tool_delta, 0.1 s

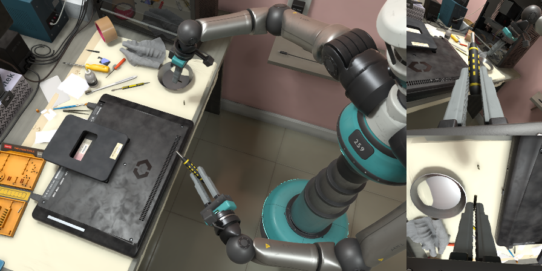R -97 976 734, -24 97 3, -43 -8 -90, 3. L -20 901 358, -45 13 88, 71 -55 45, 15. Camera 1102, -1 88 47, 100 1 0

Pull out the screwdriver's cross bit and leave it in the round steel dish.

R486459522507498500497 L492492511493501520485
